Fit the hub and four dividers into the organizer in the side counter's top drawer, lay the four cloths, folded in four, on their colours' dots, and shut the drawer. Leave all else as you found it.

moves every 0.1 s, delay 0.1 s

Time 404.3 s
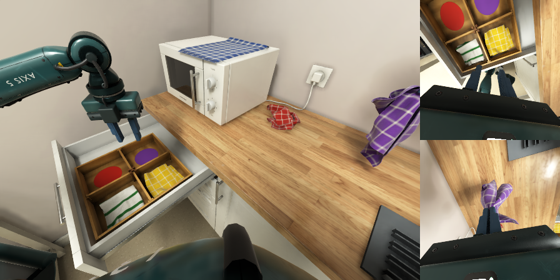C542 R619539331511599509425514435003e624516259 L446574332500600500599500512037e384535291 E508542

hold
hold
hold
hold
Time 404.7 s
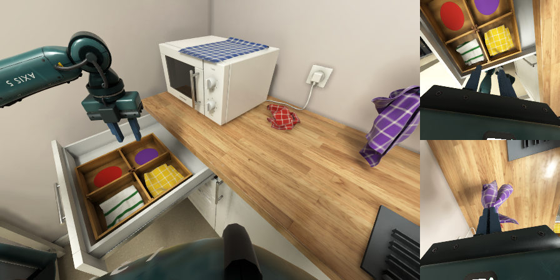C542 R619539331511599509425514435003e624516259 L446574332500600500599500512037e384535291 E508542

hold
hold
hold
hold
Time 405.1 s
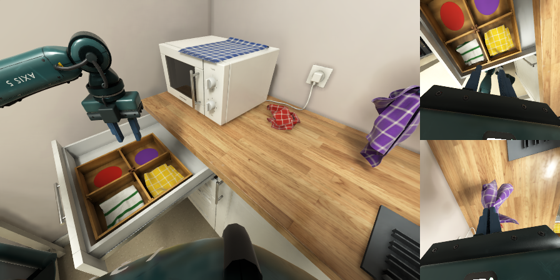C542 R619539331511599509425514435003e624516259 L446574332500600500599500512037e384535291 E508542

hold
hold
hold
hold
hold
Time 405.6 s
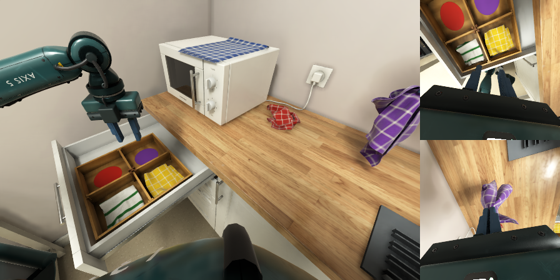C542 R619539331511599509425514435003e624516259 L446574332500600500599500512037e384535291 E508542

hold
hold
hold
R496506499501498499500
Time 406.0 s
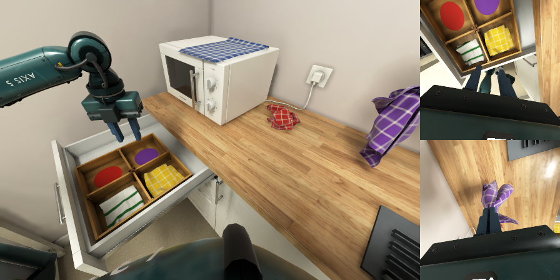C542 R619539331511599509425514435003e624516259 L446574332500600500599500512037e384535291 E508542

R492513499503496498500
R488520499505493496500
R486523499506492495500
R484526498506491495500
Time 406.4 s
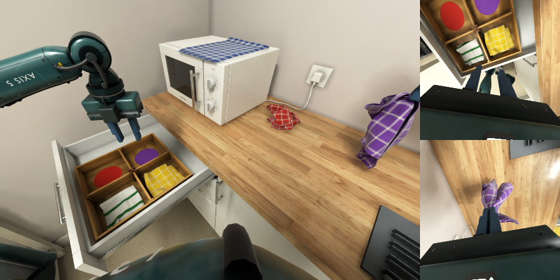C542 R616544331513598514429519432003e626518256 L446574332500600500599500512037e384535291 E508542

R483526498506491495500
R483526498506491495500
R484526498506491495500
R484526496506491495500
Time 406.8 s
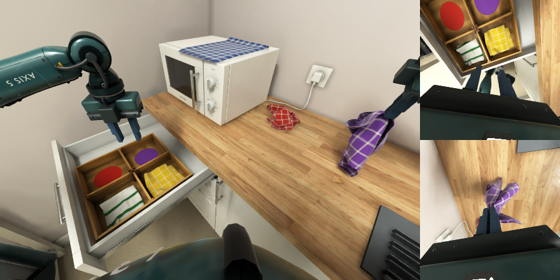C542 R609555330519595525441531425003e630523252 L446574332500600500599500512037e384535291 E508542

R485526495507491496500
R487526493508491496500
R488526492508491496500
R488526491509491496500
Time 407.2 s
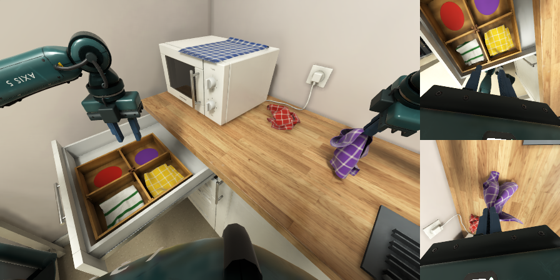C542 R602567328521590539455544422003e633530245 L446574332500600500599500512037e384535291 E508542

R488526491509492497500
R488525491508492497500
R488526491508491496500
R488526491509491496500
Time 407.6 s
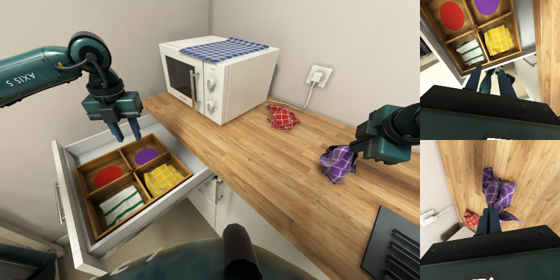C542 R597578324521583552468556424003e635536238 L446574332500600500599500512037e384535291 E508542

R488526490509492497500
R489526489507494498500
R490527488504495498500
R492527488502497499500
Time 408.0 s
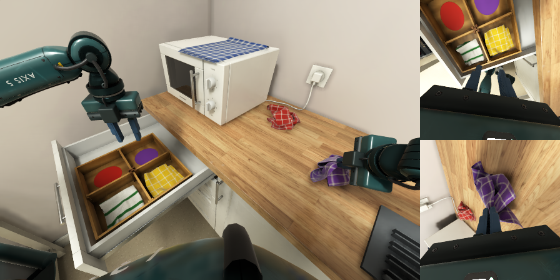C542 R593588320518576563478565428003e636539233 L446574332500600500599500512037e384535291 E508542

R493527488e501504499
R495522490e500502502
R496515493e500501501
R498508496
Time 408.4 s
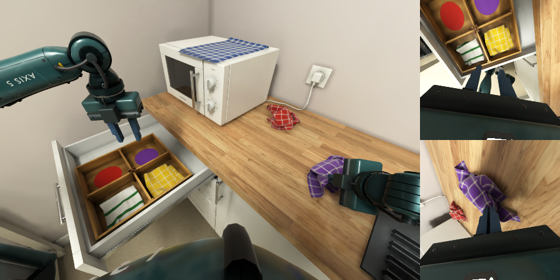C542 R590600315517574565481567428003e636542232 L446574332500600500599500512037e384535291 E508542

hold
hold
hold
R500499500500500500509
R500498500500500500519
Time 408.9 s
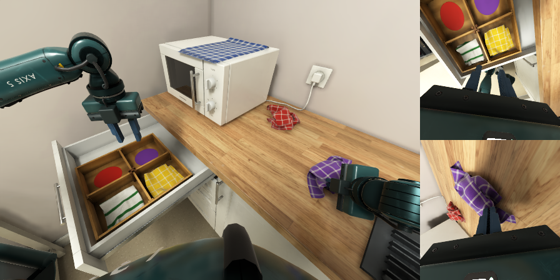C542 R589601314517574564481567428003e636542232 L446574332500600500599500512037e384535291 E508542

R500497500
hold
R500499500
hold
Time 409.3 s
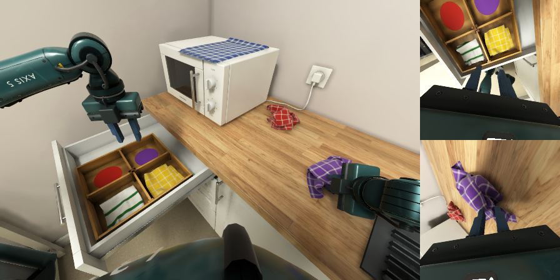C542 R589600314517574564481567428022e636542232 L446574332500600500599500512037e384535291 E508542

hold
R501497496497499500500
R502495492494497501500
R503492488490494502500
R504491485488493503503
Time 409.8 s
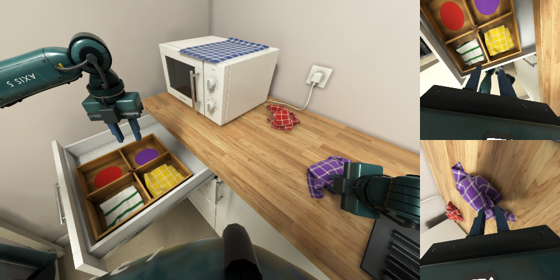C542 R590599312515578560482562424022e636541228 L446574332500600500599500512037e384535291 E508542

R504489487487492502500
R504488490487491501500
R503487495488491500500
R503486498488491499503
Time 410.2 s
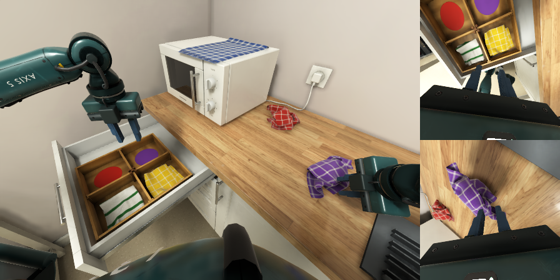C542 R591594307506589546491546412025e636540224 L446574332500600500599500512037e384535291 E508542

R503486500487490499500
R503486501487490499500
R504485501488490499500
R504485500488490499504
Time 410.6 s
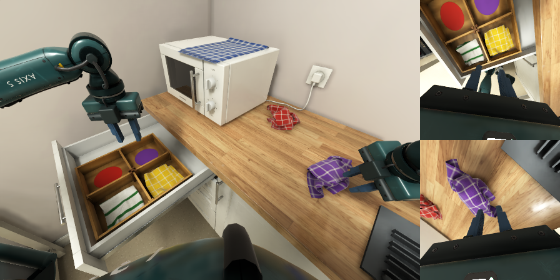C542 R593589307502595532503532405028e636538229 L446574332500600500599500512037e384535291 E508542

R503485500488490499500
R503485500488491499500
R504485500488491499500e496488519
R504485500488491499500
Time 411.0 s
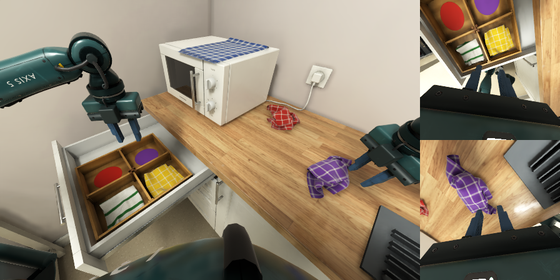C542 R594581307500599513519512403032e635533238 L446574332500600500599500512037e384535291 E508542

R503488500490492499500
R502492500494495499503
R501496500497497500500
R501499500499499500500
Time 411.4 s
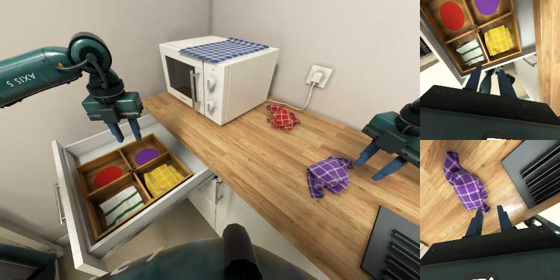C542 R595577307500600501528501404032e634531243 L446574332500600500599500512037e384535290 E508542

R500500500
hold
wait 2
B500501497
B499503487
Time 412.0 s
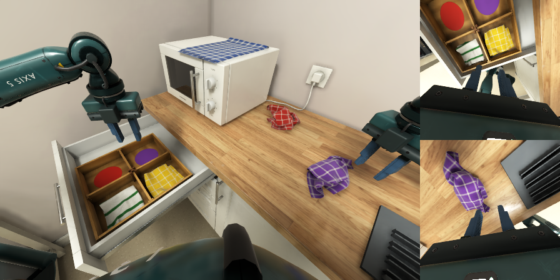C542 R595576307500600500529500404035e633531243 L446574332500600500599500512037e384535291 E508542

B497506474
B496509460
B496512448
B495515438
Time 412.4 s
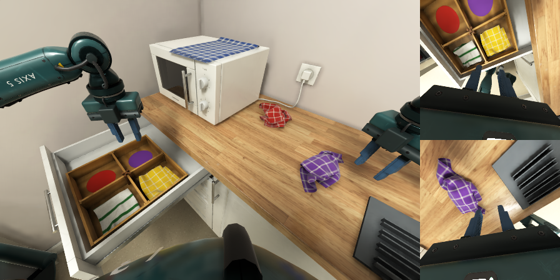C542 R595576307500600500529500404035e633531240 L446574332500600500599500512037e385535293 E508542

B494516431
B494517427
B494517424
B494517425
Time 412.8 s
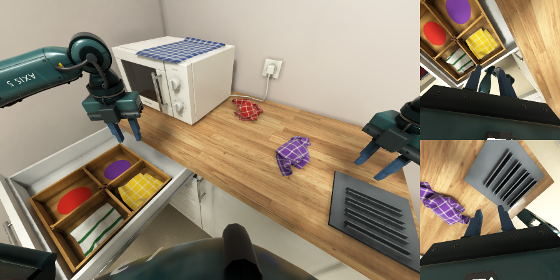C542 R595576307500600500529500404035e633531243 L446574332500600500599500512037e384535291 E508542

B494517429
B495515436
B496513444
B496510454
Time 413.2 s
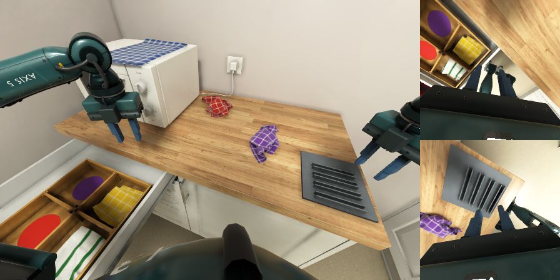C542 R595576307500600500529500404035e634531243 L446574332500600500599500512037e384535291 E508542

B497507467
B498504481
hold
hold
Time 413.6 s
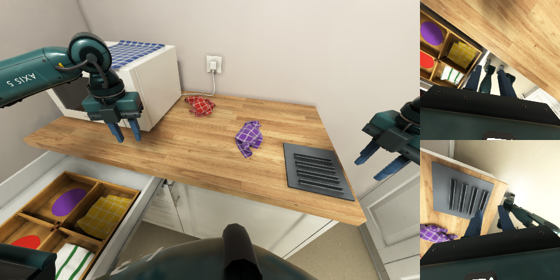C542 R595576307500600500529500404035e633531243 L446574332500600500599500512037e384535291 E508542

hold
hold
L508501501500496500500
L518502503500491500497
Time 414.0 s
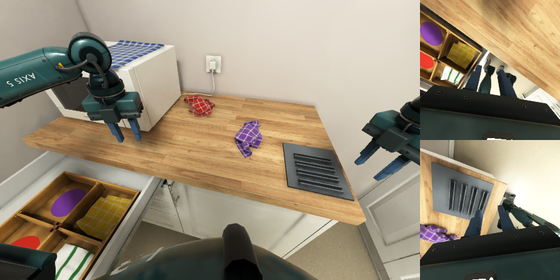C542 R595576307500600500529500404035e633531243 L446574332500600500599500512037e384535291 E508542

L527503505500486500500
L533504506500483500500
L536505506500482500500
L537505506501482500500
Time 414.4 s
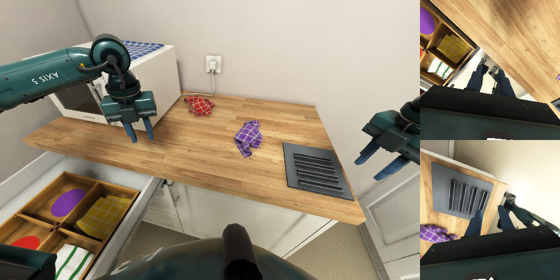C542 R595576307500600500529500404035e633531243 L458576334500600499594500533034e394534301 E508542

L536504506501482499500
L536504506500482499500
L536504506500481500500e528496518
L537505507501481500497e530495517
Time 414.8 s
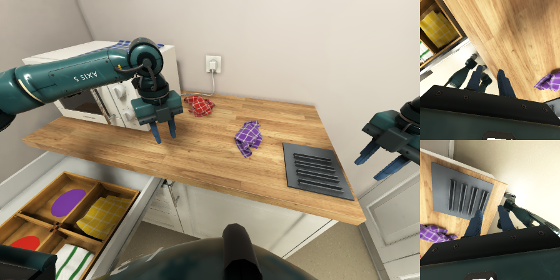C542 R595576307500600500529500404035e634531243 L473577337500600499582500557034e406533309 E508542

L537504507501482499500e530496515
L536504506500482499500
L536504506500482500500
L536504506501482500500
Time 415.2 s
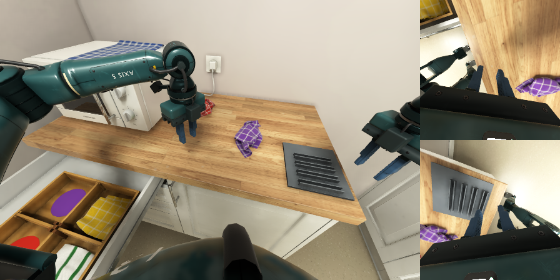C542 R595576307500600500529500404035e633531243 L487579339500600499566500575031e416532314 E508542

L536504506501481500500
L536505506500481499500
L533507506500482499500
L531509506501482500500
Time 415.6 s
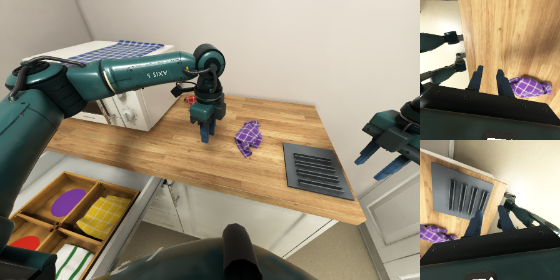C542 R595576307500600500529500404035e633531243 L504581342500600499539501592031e434533319 E508542

L527511506501482500500
L524513506501482499500
L522515506500482499500
L522515506500482500500
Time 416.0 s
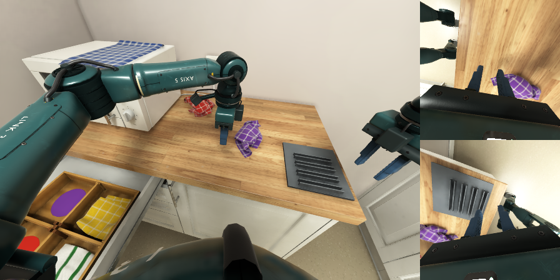C542 R595576307500600500529500404035e633531243 L515586344500600500514500599031e445535320 E508542

L523515505500482500500
L523515505501482500500
L523515506501481499500
L522514506501482499500
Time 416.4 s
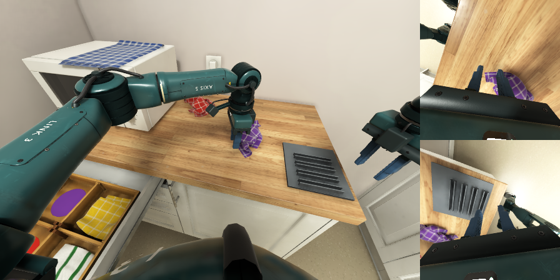C542 R595576307500600500529500404035e633531243 L524592346500600500490500599031e453537320 E508542

L517511505500486500500
L512507503500491500500
L506504501
L502502501501499500500
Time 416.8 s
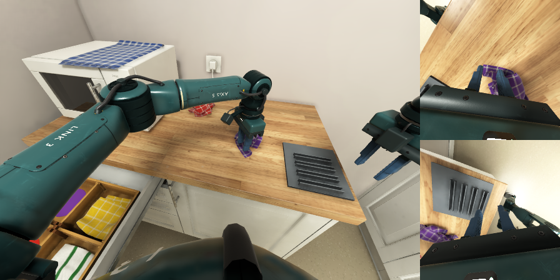C542 R595576307500600500529500404035e633531243 L531597348500600500469500595031e462540318 E508542

L500500500
L500499500500500500500
L500500500
L500504500
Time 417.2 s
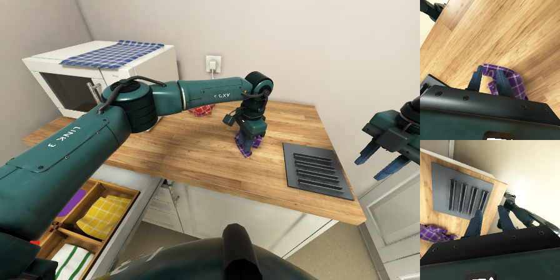C542 R595576307500600500529500404035e633531243 L532597348500600500468500595031e463540318 E508542

L500508500500499500500
L500512501
L500514501500498500500
L501515501
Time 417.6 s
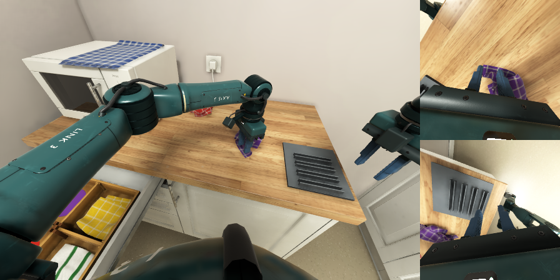C542 R595576307500600500529500404035e633531243 L532600349500600500467500594031e463542318 E508542

L503514501
L504511502
L503507502
L502503501
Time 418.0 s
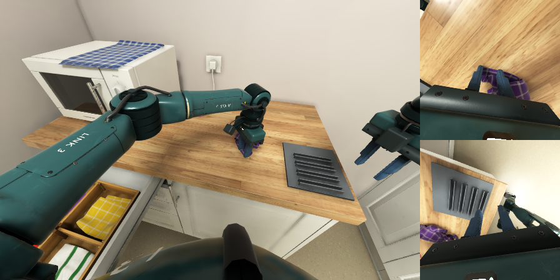C542 R595576307500600500529500404035e633531243 L533606349500600500465500594031e465545317 E508542

hold
L500500500
hold
L500501500
L500504500
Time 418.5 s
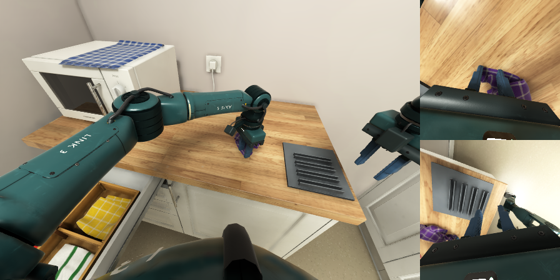C542 R595576307500600500529500404035e633531243 L533606349500600500466500594031e465545317 E508542

L500506500
L500506500
L500504500
hold
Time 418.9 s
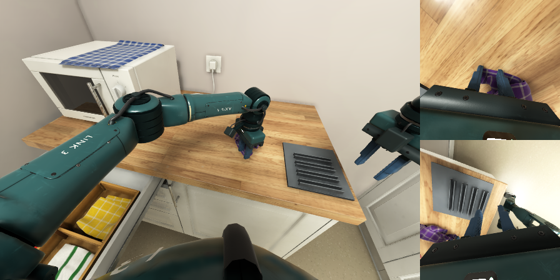C542 R595576307500600500529500404035e634531243 L534608350500600500466500594031e466546317 E508542

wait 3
L497503498
L495503497
L492503496
L489503495
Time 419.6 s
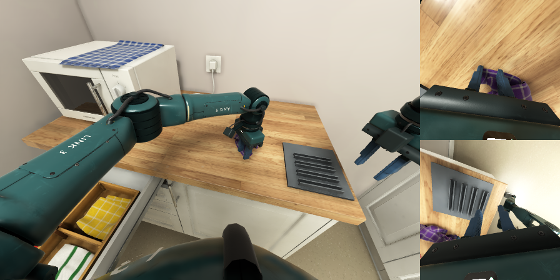C542 R595576307500600500529500404035e633531243 L533608349500600500466500594031e464546318 E508542

L488503494
L488503494
L488503494
L488503494
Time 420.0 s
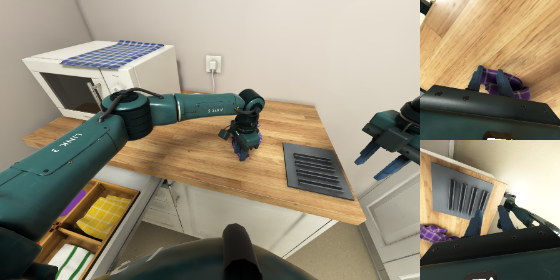C542 R595576307500600500529500404035e633531243 L528608346500600500466500594031e457545319 E508542

L490503495
L492503496
hold
L497503499
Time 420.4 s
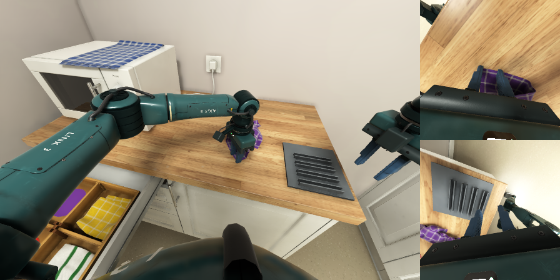C542 R595576307500600500529500404035e633531243 L525608345500600500466500594031e454545320 E508542

hold
hold
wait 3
L499504500500499500494
hold
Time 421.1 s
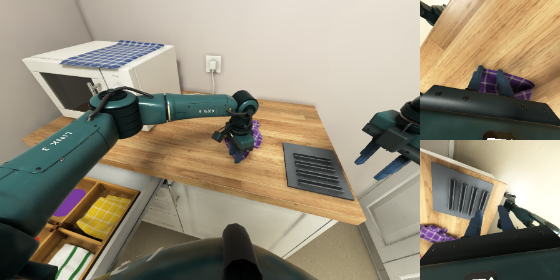C542 R595576307500600500529500404035e633531243 L524608345500600500466500594030e453545320 E508542

hold
hold
L499504500500500501495
hold
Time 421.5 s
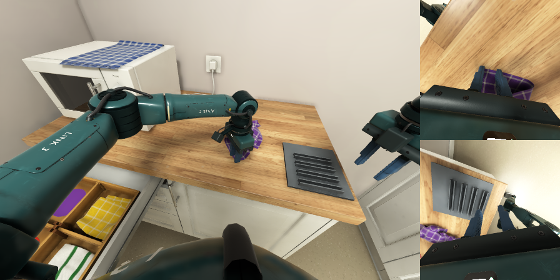C542 R595576307500600500529500404035e633531243 L524608345501600501465500594021e453545320 E508542

hold
hold
L499504500499500500494
hold
L499503500
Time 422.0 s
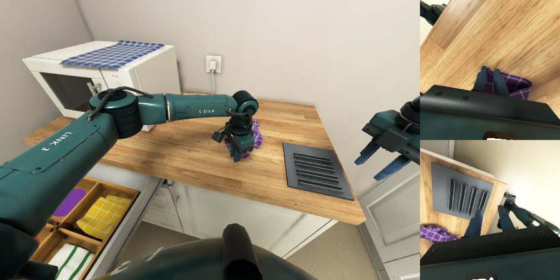C542 R595576307500600500529500404035e633531243 L524608345501600500465500594015e453545320 E508542

hold
L499504500500500501495
hold
hold
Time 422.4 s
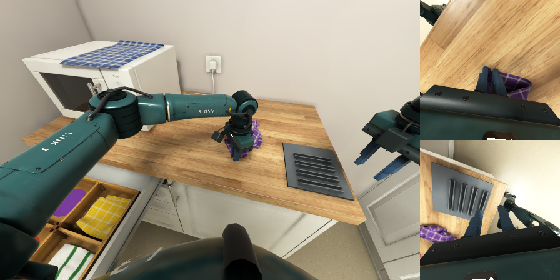C542 R595576307500600500529500404035e633531243 L524608345500600501465500594011e453545320 E508542

hold
L499504500499500500495
L499504500499500500495
hold
hold
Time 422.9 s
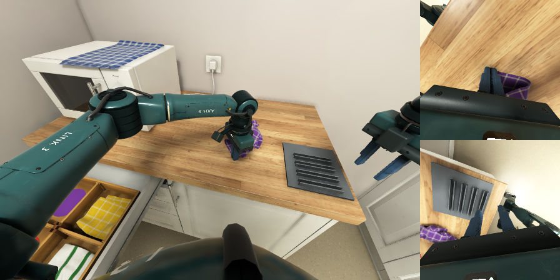C542 R595576307500600500529500404035e633531243 L524608345501600500466500594003e453545320 E508542

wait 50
L495498498500500501500
L489492496500501501500
L483486495500503501495
L477483494500504500500
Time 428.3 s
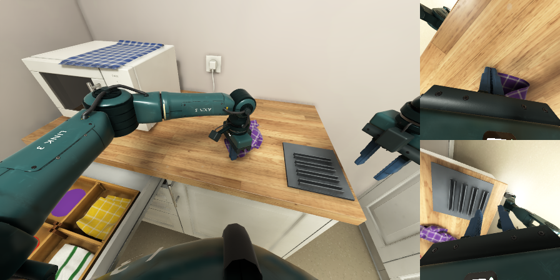C542 R595576307500600500529500404035e633531243 L521606343500600500467500594002e451544320 E508542

L473486494500504500500
L470492494500505500500
L468494494499506501500
L468495493499506501500
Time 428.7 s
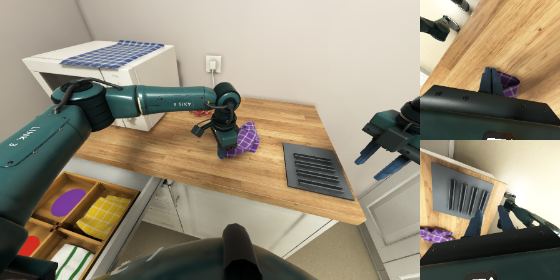C542 R595576307500600500529500404035e633531243 L509601341500600501474499596001e439541320 E508542

L469495493500505500500
L468495493500505500500
L468495494499506500500
L468495494499506501500
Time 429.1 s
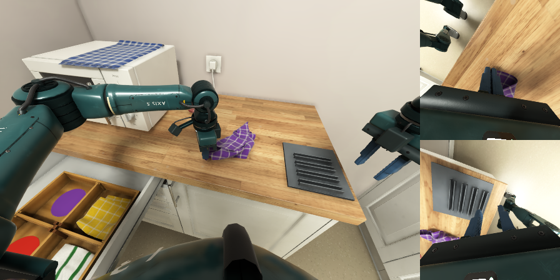C542 R595576307500600500529500404035e633531243 L494598338500600500483500598001e422540317 E508542

L468495494500505501500
L469495494500505500500
L468495494500506500500
L469495494499506500500
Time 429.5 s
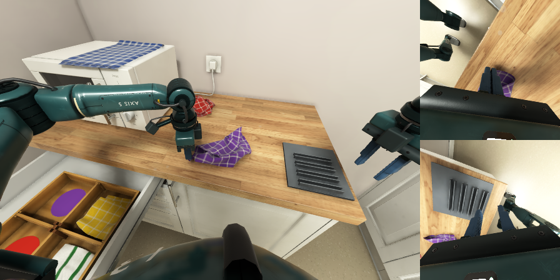C542 R595576307500600500529500404035e633531243 L481596335500600501491499600001e409539311 E508542

L476496495499504501500
L483497496500503501500
L492499498
hold
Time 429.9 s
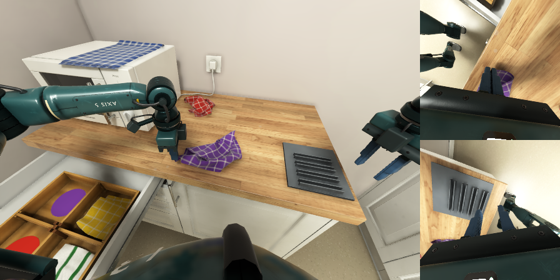C542 R595576307500600500529500404035e633531243 L473595334499600501496499600001e402538307 E508542

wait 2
L500500500
L501497500
L504490501
L507480501
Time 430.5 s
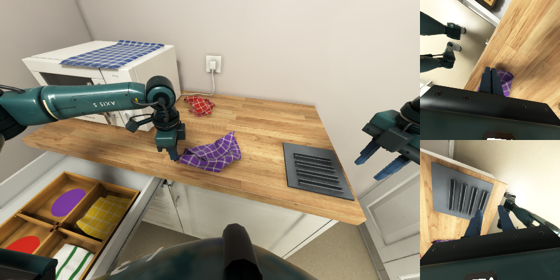C542 R595576307500600500529500404035e634531243 L473594334499600500495500600001e402538307 E508542

L510471502
L513466502499500499500e511482505
L514462502
L514463502
